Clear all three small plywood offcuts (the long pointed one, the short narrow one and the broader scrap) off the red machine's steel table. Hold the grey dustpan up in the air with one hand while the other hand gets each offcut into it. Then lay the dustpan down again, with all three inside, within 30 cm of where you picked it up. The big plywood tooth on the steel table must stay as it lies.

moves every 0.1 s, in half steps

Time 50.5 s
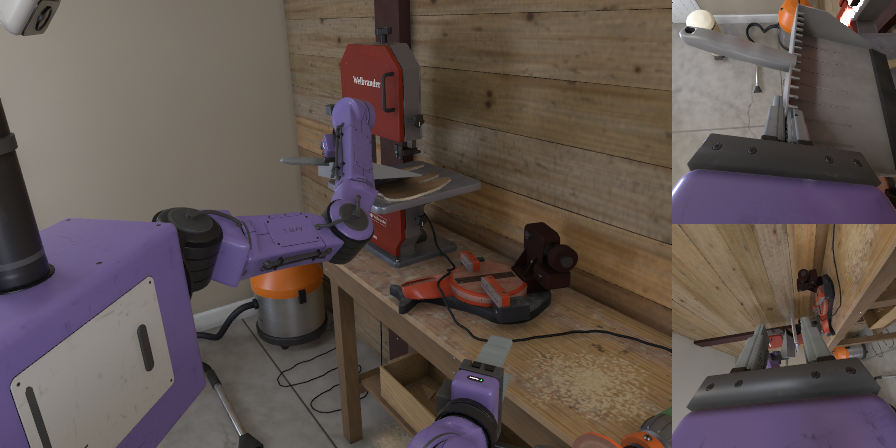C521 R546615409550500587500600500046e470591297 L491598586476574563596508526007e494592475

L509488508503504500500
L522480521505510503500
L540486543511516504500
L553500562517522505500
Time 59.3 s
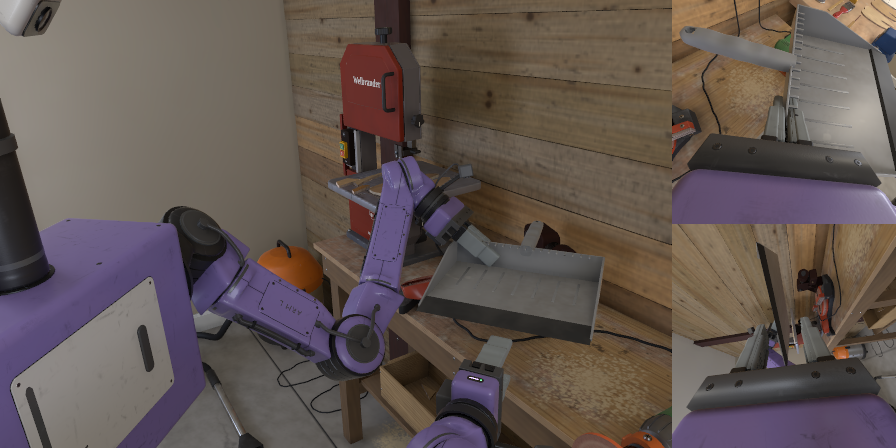C521 R546615409550500587500600500046e470591297 L562611475569559459454492412007e494624433

L500498500
hold
hold
R501490520501498502500
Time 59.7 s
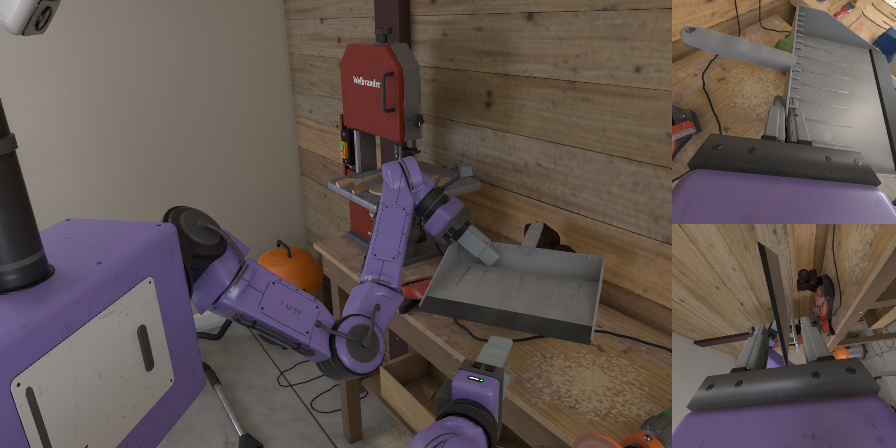C521 R546615409550500587500600500046e470591297 L562611475569559459454492411007e494624433

R504482540501496502500
R510476566500494500500
R517478579500494500500 L498498501496502498500
R524482584
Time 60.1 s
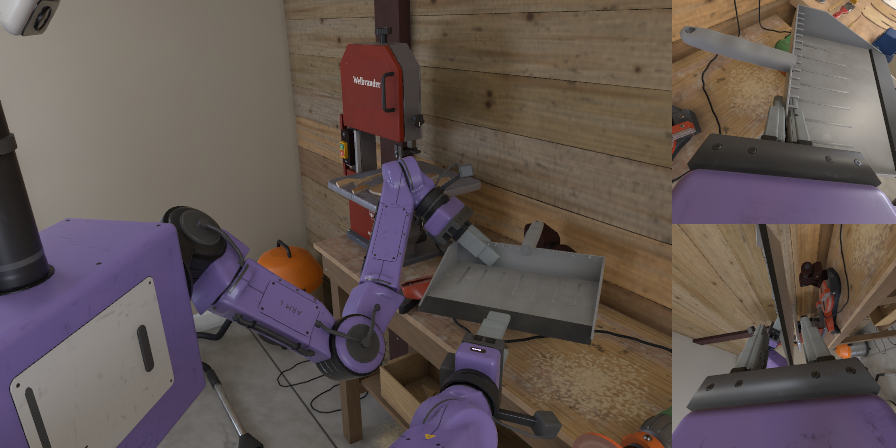C521 R548611421546500589499600501046e472587307 L562611475569559458454492412007e494624433

R530490579
R529496564 L499498498
R525498547
R516498526
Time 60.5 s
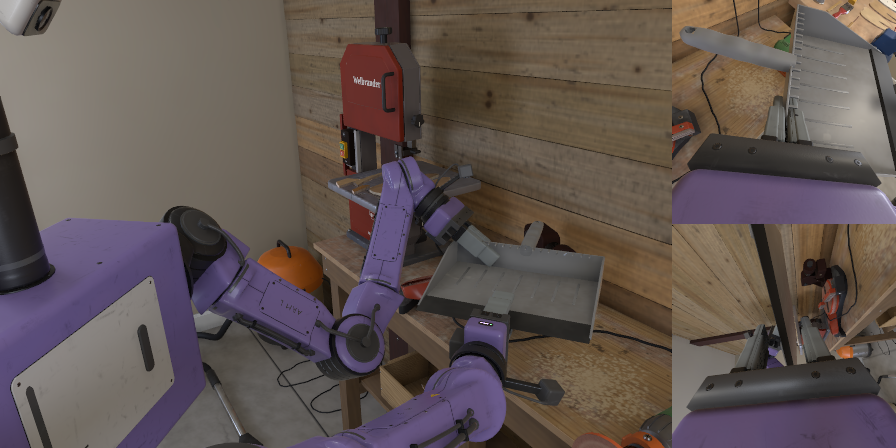C521 R553611432546500589499600501046e472585324 L562611475569559458453492412007e494624434

hold
hold
R499500498500500500460
R499500498500500500460
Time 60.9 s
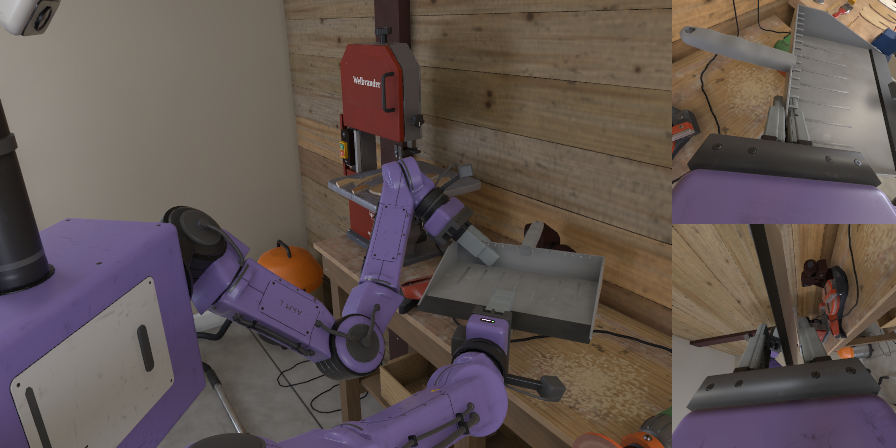C521 R554610433546500589499600501025e472585327 L562611475569559458453492412007e494624434

R499500498500500500460
hold
hold
hold
L499498498500498500523
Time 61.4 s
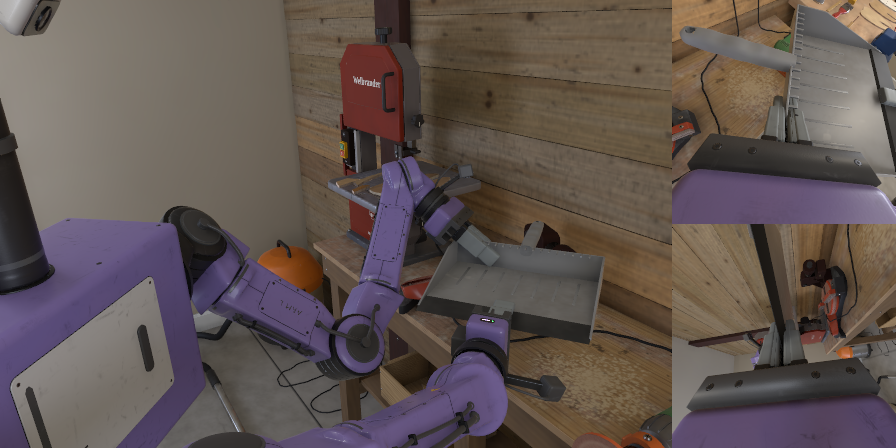C521 R554611433546500589499600500008e472585327 L562611475569559458453492412007e494624434

hold
hold
hold
L492492506e486512524
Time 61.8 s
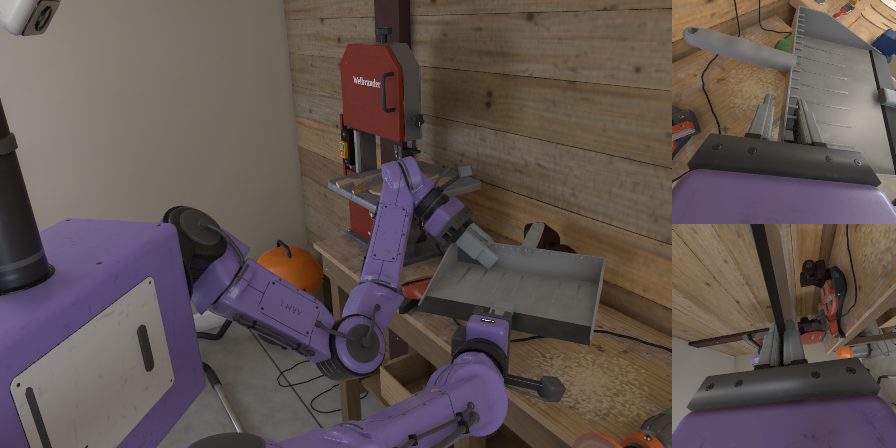C521 R554611432546501589499600500008e472585327 L562611475569559459454492411030e494624433

L479478512e468528559
R498498501 L460462527e450536594
L444446543500496500500e441528618
L438440566501490502500e443510621
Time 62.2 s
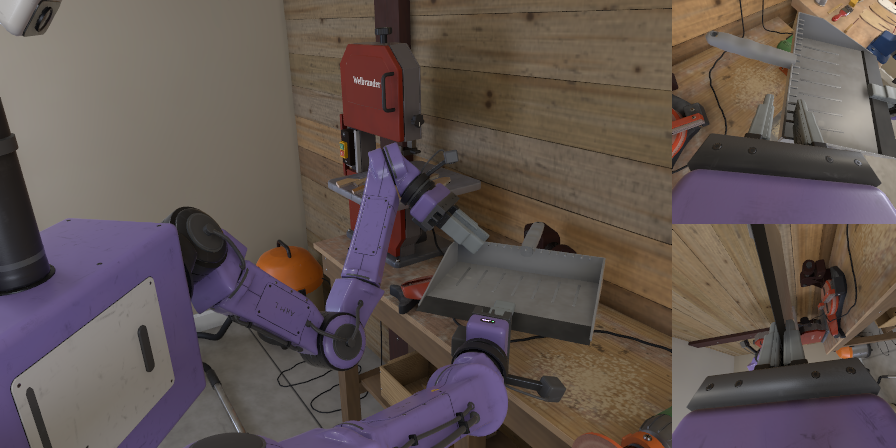C521 R554611433546501589499600500008e472585327 L555604480570559460456492411030e487629447

L441446589501478504500e452494609
L450458607501470504500e459482592
L458468619501462507500e463478581
L460474625501460507500e462474574
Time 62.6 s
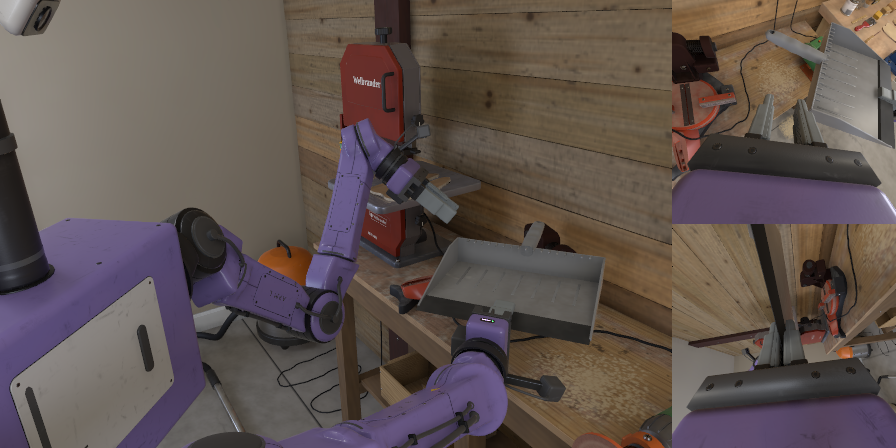C521 R554611433546501589499600500008e472585327 L546596500574562474474491404030e479627466

L457476625501460507500e466472566
L453476626502460506500
L449478624502460506500
L446482624503460507500
